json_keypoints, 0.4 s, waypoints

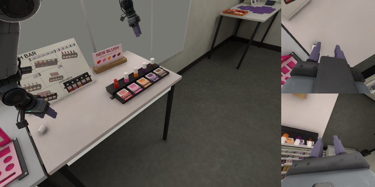R 480 -115 203, -29 -18 -94, 51 -86 0, 36. L 277 647 92, 23 -23 -95, -71 -71 -1, 48. Base. Camera -345 612 598, 56 -49 -67, -68 -73 -4
{"right": {"points": [515.1, -94.1, 316.3, 465.9, -91.0, 203.3, 494.3, -139.5, 203.6]}, "left": {"points": [248.7, 674.2, 205.2, 252.5, 623.2, 91.5, 300.6, 671.1, 91.8]}, "base": [0.0, 0.0, 0.000]}

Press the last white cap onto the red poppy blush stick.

{"right": {"points": [515.2, -94.2, 316.2, 465.9, -91.1, 203.3, 494.3, -139.5, 203.5]}, "left": {"points": [267.5, 730.6, 186.8, 259.7, 688.6, 69.7, 309.8, 734.4, 69.6]}, "base": [-0.1, 0.0, 0.000]}
